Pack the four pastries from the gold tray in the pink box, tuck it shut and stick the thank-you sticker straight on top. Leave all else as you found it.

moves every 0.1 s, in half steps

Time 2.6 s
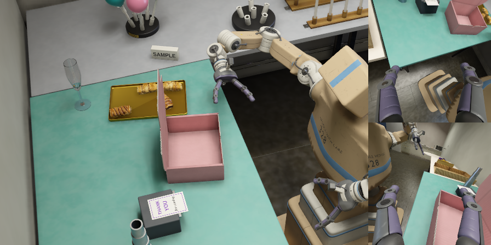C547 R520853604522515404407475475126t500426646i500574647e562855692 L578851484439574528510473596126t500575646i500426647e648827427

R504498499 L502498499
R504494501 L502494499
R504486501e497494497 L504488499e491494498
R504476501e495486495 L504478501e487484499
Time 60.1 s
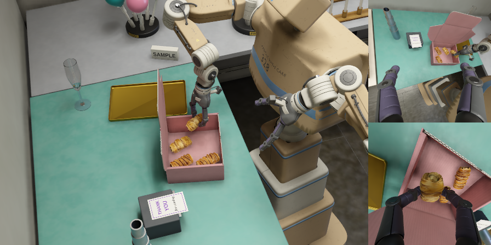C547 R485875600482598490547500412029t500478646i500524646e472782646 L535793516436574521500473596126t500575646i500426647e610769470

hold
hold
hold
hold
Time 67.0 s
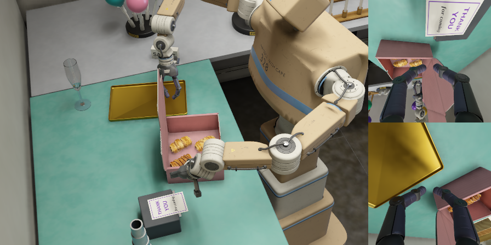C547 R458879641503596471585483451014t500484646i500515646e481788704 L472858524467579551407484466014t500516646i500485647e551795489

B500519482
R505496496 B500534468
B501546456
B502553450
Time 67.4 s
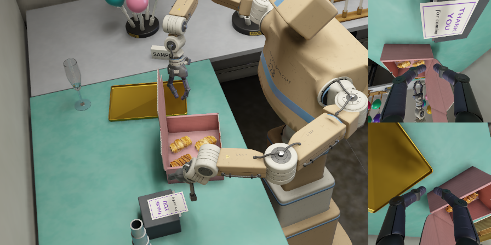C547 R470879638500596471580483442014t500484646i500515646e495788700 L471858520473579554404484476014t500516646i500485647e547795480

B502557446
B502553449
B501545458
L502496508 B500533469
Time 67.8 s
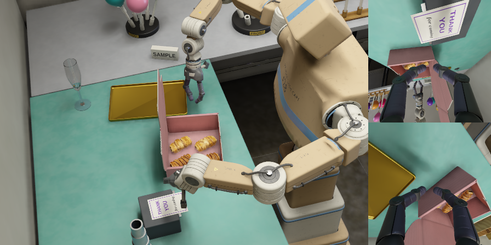C547 R484879633496596472571483431014t500484646i500515646e519788690 L469858516481579558402484490014t500516646i500485647e537795466

B500518483
hold
hold
hold
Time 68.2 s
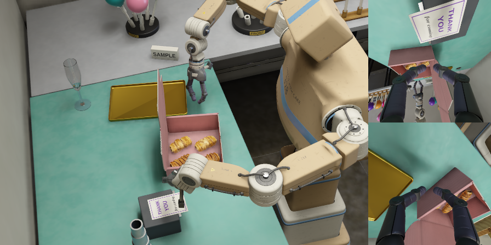C547 R485880633495596472570483430014t500484646i500515646e523788688 L468858517482579558402484492014t500516646i500485647e534795463

hold
hold
L505496496
R502488499e498504499 L504488499e496490507
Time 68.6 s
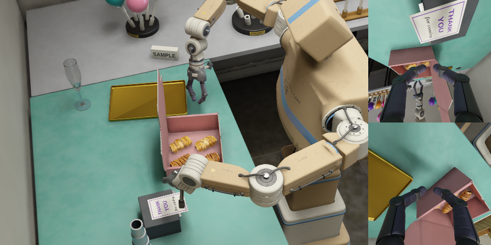C547 R485879633495596472570483430014t500484646i500515646e523788688 L468858516482579558402484492014t500516646i500485647e535795463

R502476499e501502502 L504474501e496478507
R504462499e501494502 L504462501e496464507
R504450499e502484501 L504452499e496456509
R502446499e500478500 L506448498e496454507
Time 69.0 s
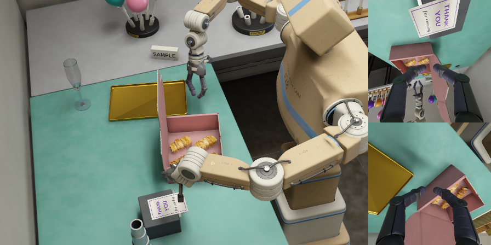C547 R485871633495596472570483430014t500484646i500515646e525787689 L468849517482579558402484492014t500516646i500485647e535788463

R503452497e497474497 L506452498e496456507
R503456497e497472497 L504454499e496456507
R501462498e497474497 L504462499e496462507
R504462499e497478497 L504462499e496464507
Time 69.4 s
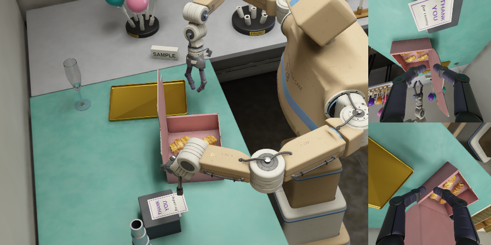C547 R485862633495596472570483430014t500484646i500515646e525781690 L468840517482579558402484492014t500516646i500485647e535779463

R502464499e497478497 L504466499e496466507
R504468499e496480495 L506468498e496470507
R503462497e496476495 L506462498e496466507
R503460497e496474495 L504460499e496462507
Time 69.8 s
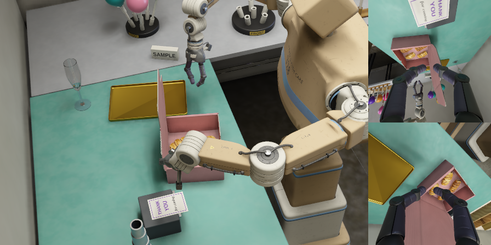C547 R485855633495596472570483430014t500484646i500515646e525776690 L468833517482579558402484492014t500516646i500485647e535772463

R503464497e496478495 L506466498e496466507
R502462499e496478495 L506464498e496464507
R502464499e496480495 L504466499e496464509
R503476497e498490492 L504478499e496474509
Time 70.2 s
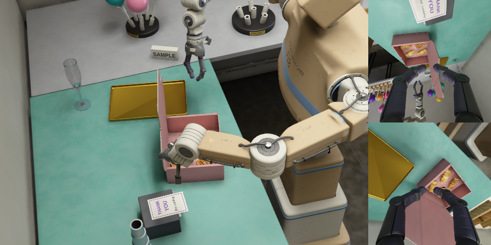C547 R485848633495596472570483430014t500484646i500515646e526771689 L468826517482579558402484492014t500516646i500485647e535764463

R503490497e496502493 L506490498
hold
hold
hold
hold
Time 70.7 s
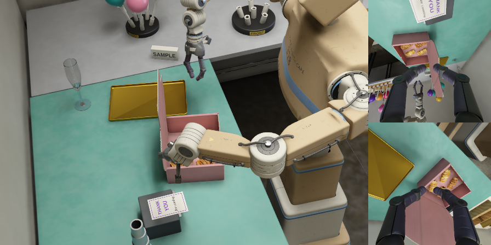C547 R485848633495596472570483430014t500484646i500515646e526771689 L468826517482579558402484492014t500516646i500485647e535763463

R491480511498492507500 L492494502500488500500
R475464523495486514500 L477494508500478500500
R465454532493480519500 L469500517500472500500
R462450535491476521500 L463506525498472501500
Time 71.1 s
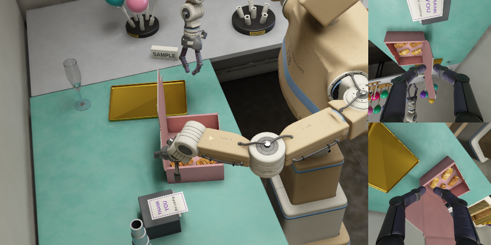C547 R480842637490594468577487438014t500484646i500515646e529768692 L463826519475579555404484479014t500516646i500485647e534764465

R457448533490476524500 L469518531498478501500
R457454526492476523500 L480528534501486502500
R457462518492476525500 L492530531
R457470510492476525500 L498526523
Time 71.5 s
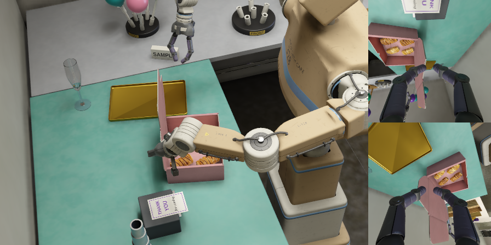C547 R470833643481589459588497453014t500484646i500515646e532765695 L457831526468580552407484468014t500516646i500485647e532768471

R452474501492476525500 L503516512
R449480489492478525500
R447492475494478524500
R451504464496480522500
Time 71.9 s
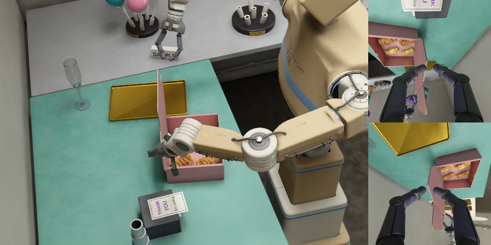C547 R460829642474583451594510467014t500484646i500515646e529766692 L457834527468580551407483468014t500516646i500485647e531769473

R467518462496488516500
R487524466498494507500
R499514482
R504502493501500502500
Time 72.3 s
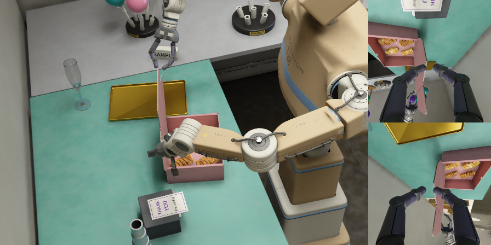C547 R453833635472580447595517476014t500484646i500515646e525769689 L457834527468580551407483468014t500516646i500485647e531769472

R506498498
hold
hold
Le495486505
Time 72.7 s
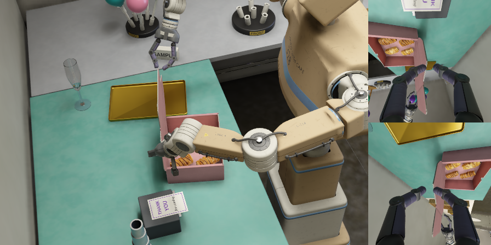C547 R453834635471580447595518476014t500484646i500515646e525769689 L457834527468579552407483468014t500516646i500485647e531769472

Le496472501
Le498470501
Le497468503
Le495468505
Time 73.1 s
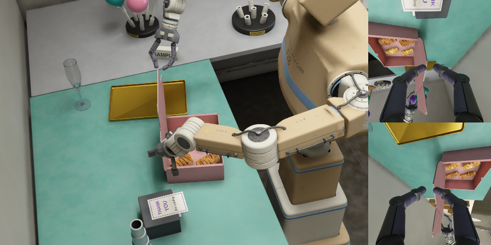C547 R453834635471580447595518476014t500484646i500515646e525769689 L457834527468580552407483468014t500516646i500485647e531763471

Le496466509
L504496499500498500500e497472513
Le495474514
hold
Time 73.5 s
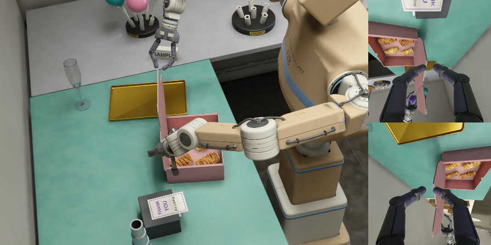C547 R453834635471580447595518476014t500484646i500515646e525769689 L457834527468580551407483467014t500516646i500485647e531756472

hold
hold
R503510489 L504512505500502500500
R503522481 L502524514
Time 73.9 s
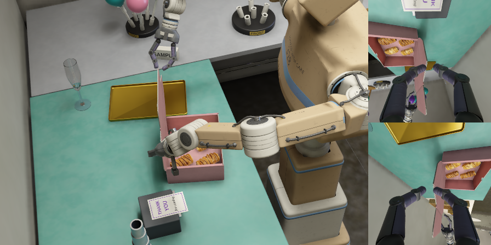C547 R453835634472580447595518476014t500484646i500515646e525770689 L457835528468580551407483468014t500516646i500485647e530756473

R504528476 L501530520
R504528476 L501528520
R504524476 L505524519
R505518480 L504518515
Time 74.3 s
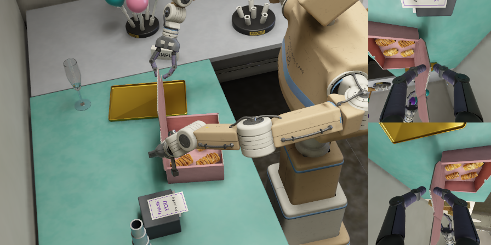C547 R453841630472580447595518476014t500484646i500515646e524773687 L457841533468580551407484468014t500516646i500485647e529761477

R505508488 L504510507
hold
hold
Rt500505500i500496500 Lt500494500i500505500
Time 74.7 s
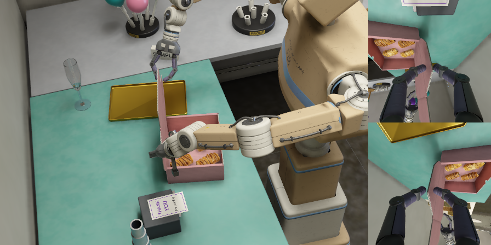C547 R453843628471580447595518476014t500484646i500515646e524774686 L457843534468580551407483468013t500516646i500485647e529763478

hold
R503496497i500496500 Lt500494500i500505500
Rt500505500i500496500 Lt500494500i500505500
Rt500505500i500496500 Lt500494500i500505500
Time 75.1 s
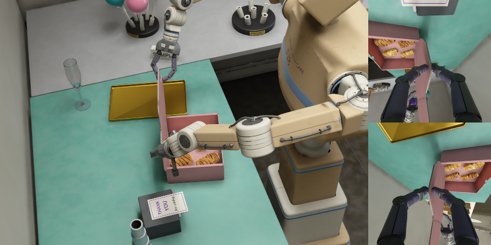C547 R453843628471580447595518475005t500490646i500512646e524774686 L457843534468580551407483468002t500509647i500490647e529763478

Ri500495500 Lt500499499i500502499
Rt500501499i500498499 Lt500496497i500507496
Rt500504498i500493497 Lt500492495i500512493
Rt500508496i500488494 Lt500490495i500515493
Rt500509496i500486494 Li500514494
Rt500509496i500486494
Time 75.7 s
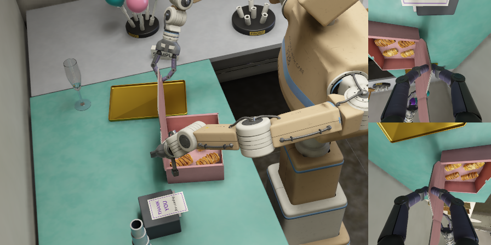C547 R453843628472580447595518476000t500493646i500509646e523774686 L457843534468580551407484468000t500508646i500492646e529763479

Li500513494
Rt500509496
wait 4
L505496496
hold
hold
R514498498495512497500 L514496498504488499500
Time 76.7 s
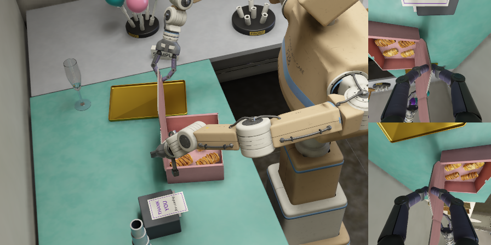C547 R453843628472580447595518476000t500493646i500509646e523774686 L457843534468580551407483468000t500508646i500492646e529763478

R524498497492526494500 L523496500507476496500
R530496496490532494500 L532498502511470495500
R533496493488534495500 L533498506511466495500
R532496489488534495500 L532496510511466495500e509504479
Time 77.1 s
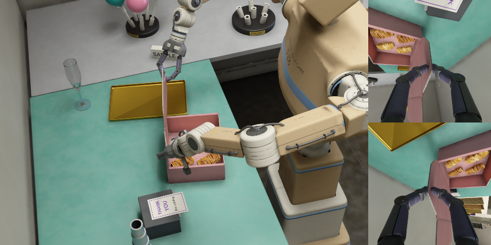C547 R458843628464578449588511455000t500493646i500509646e530775692 L461843534460578549415489448000t500508646i500492646e531763470

R531498485486534495500 L531496514513466496500
R532498481487534497500 L530498519514466498500
R535498476487534497500 L533498522514466498500
R532498473487534497500 L532498526514468498500
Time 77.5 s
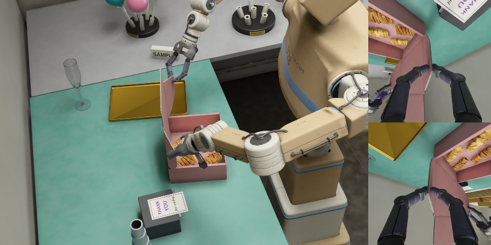C547 R464843626453575453574504432000t500492646i500507646e537775696 L467843537450575544431496427000t500508646i500493645e534765466

R529500471485534500500 L528498527515468500500
R528500467485534500500 L527500530513466501500
R526500466487534499500 L524500533513466501500
R523500464488534501500 L522500533513466501500e490522532
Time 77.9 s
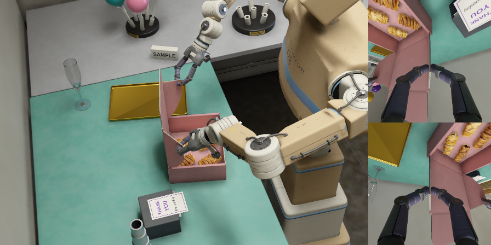C547 R470843621442571460554496416000t500493645i500508646e538778696 L472843542440571536452504413000t500508645i500493646e533770468

R521502463486534502500 L520500536515466502500e490524538
R517502462486534502500e481534476 L516500535513466503500
R516502460487534504500 L514502536513466503500
R516502460486532502500 L516502537513468503500
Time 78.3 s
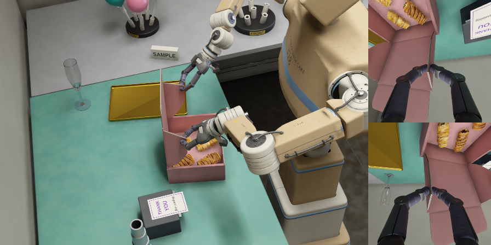C547 R473844614432566469531487406000t500493645i500508646e536785692 L475844549431567527475512404000t500507645i500492646e531776476

R522508461487530499500 L522508535515470500500
R533516470491520496500 L533516528512480497500
R544526480494512493500 L545526519507488494500
R548532487498506492500 L549532511502494491500
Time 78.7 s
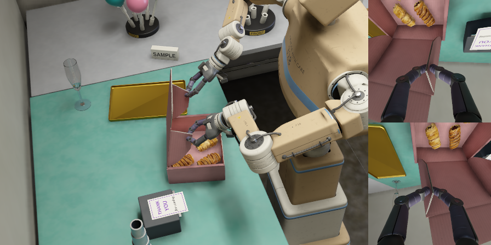C547 R479847609430567476514479403000t500494645i500509647e536794687 L481847555428566520491520402000t500507645i500492646e532785483

R546536494502504493500 L547536506500496492500
R542540501505500495500 L543540498496500493500e505518511
R539544506507496496500 L540542495492504494500
R536546511512492499500 L537544490490508494500
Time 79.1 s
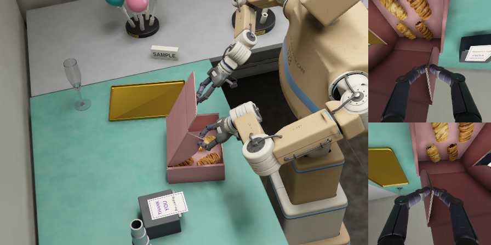C547 R488855609433571478512481403000t500494645i500509647e540800686 L489855555431570518493518402000t500506645i500492646e534790485

R534546511514492498500 L534546487488508495500
R528542511512492499500 L529542484491506496500
R522536511510494497500 L523536485493506496500
R514520505 L512520490495504497500t500493498i500515493
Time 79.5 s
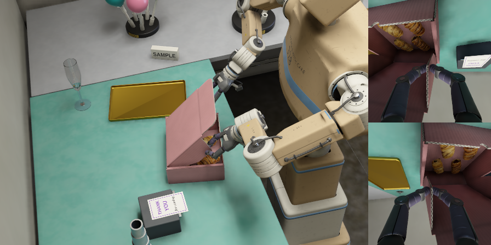C547 R493865612435573480516488402000t500494645i500509647e543803685 L495865552434573516489512401000t500507645i500492646e535792485

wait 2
Rt500507497i500486493
Lt500495498i500511495
Lt500498499i500504498
Lt500501500i500499500
Lt500503500i500497500
Lt500505500i500495500
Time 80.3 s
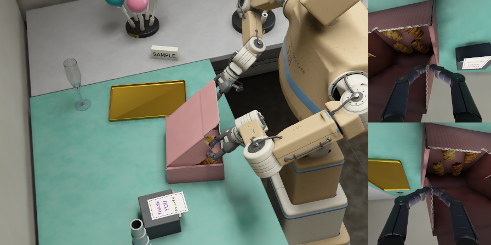C547 R494866613435574481517489402000t500494645i500509646e543804685 L496866552434574516488511401001t500508646i500490647e535792485

hold
L504498499t500503500i500498500
Lt500502500i500499500
Lt500502500
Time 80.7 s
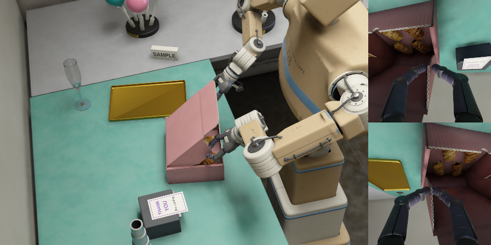C547 R494866613435574481517489402000t500494645i500509646e543804685 L496866552434574516488511401010t500513645i500487647e535792485

L512496499
L522494498
L532492497
L539490500502498499500t500497500i500504500
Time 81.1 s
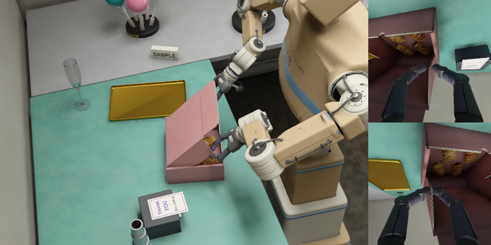C547 R494866613435574481517489402000t500494645i500509646e543804685 L501865552434574516488511401011t500514646i500486647e536794484

L540488503513494494500t500498499i500505498
L536484504526490491500t500497501i500504500e509500473
L535482505532486487500t500497500i500504500e507496467
L533478507533486485500t500497501
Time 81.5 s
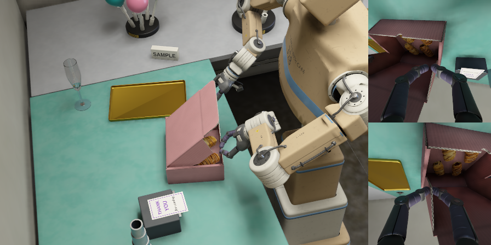C547 R494866613435574481517489402000t500494645i500509646e543804685 L508862553439575524498530404002t500510646i500491646e539796479

L530476510531486483500t500495500i500504500
Rt500506497i500485492 L524474512531484483500i500504500
L523474514530484481500t500499500i500502500
L519472517530484481500t500495498i500508497
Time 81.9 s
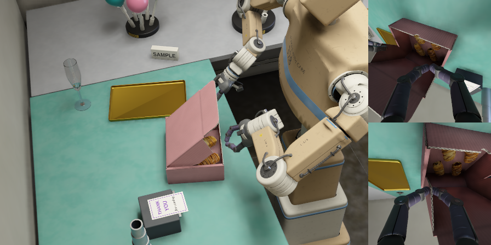C547 R494866613435574481517489402000t500493645i500508646e543803685 L513857557445576535514550414000t500508646i500493647e543800474

R504498499 L515468519530484481500i500507497e509508489
L511466518530484481500t500493497i500510495e504502493
L510466520530484479500t500497499i500505498
L506468521530484479500
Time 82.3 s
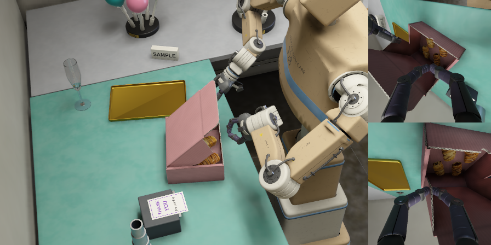C547 R494866613435574481517489402000t500494645i500508646e543804685 L515851561451575545532564430000t500507646i500494646e545802472

L504464524530484479500i500504498
L504462522530484479500
L504462522530486479500t500497498
L504460522530486479500
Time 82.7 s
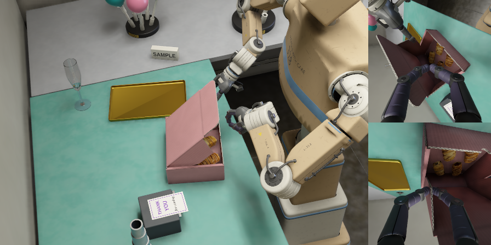C547 R494866613435574481517489402000t500494645i500508646e543804685 L516844566456571555548570447000t500507646i500494646e546802472

L504458522530484479500
L504460524530484479500
L501460527530486479500t500498499
L497460526529486477500
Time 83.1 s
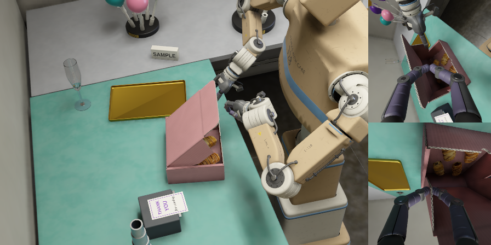C547 R494866613435574481517489402000t500494645i500508646e543804685 L515834573460564566566570472000t500507646i500494646e546803472

L495460526527486476500
L491462529527486476500e492496510
L485466529525486477500
L481468528524486475500
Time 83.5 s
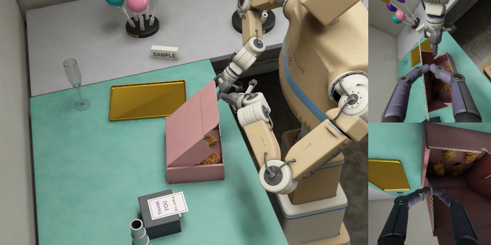C547 R493866613435574481517489402000t500493645i500508646e543803685 L512827579464558574580560492000t500508646i500494646e545803474

L480472526520486474500
L479478520516488477500i500504499
L487488512509494487500
hold
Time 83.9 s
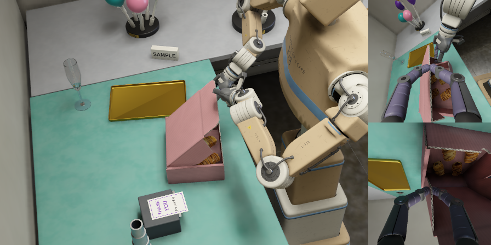C547 R493866613435574481517489402000t500494645i500508646e543804685 L508824584467555577588548503000t500508646i500494647e543802478

hold
Li500503498
hold
L497510497
L491524498
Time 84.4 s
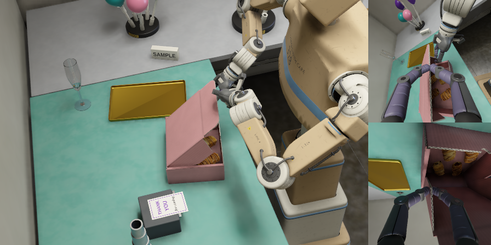C547 R493866613435574481517489402000t500493645i500508646e543804685 L508826583467555577587549503000t500508646i500494646e544803478

L489526497
Rt500504499i500488495 L491518496
Rt500502499i500496498 L495508497
Rt500499500i500501500
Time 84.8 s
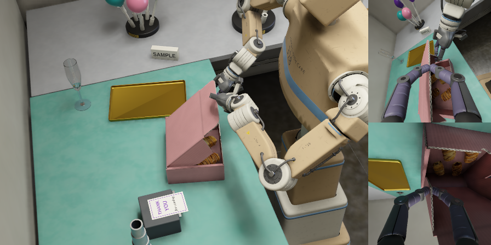C547 R494866613435574481517489402000t500493645i500509646e543804685 L506829583467555577587549503000t500507645i500495646e545805478

Rt500497500i500503500
Rt500496500i500504500 Lt500497499i500504499
Lt500496498i500506498
Rt500498500i500502500 Lt500497499i500504499
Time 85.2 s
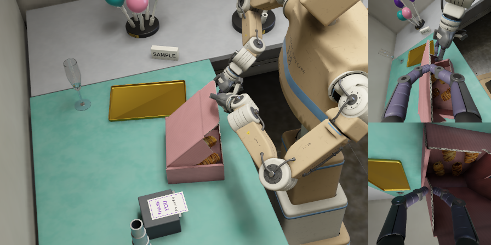C547 R494866613435574481517489402007t500489645i500513646e543804685 L506829583467555577587549503000t500506645i500496646e545805478

Rt500498501 Li500505498
R505496496t500497501i500501500
R513496496 Lt500496499i500506498
R524494497e503508495
R535492499 Lt500495498i500507497
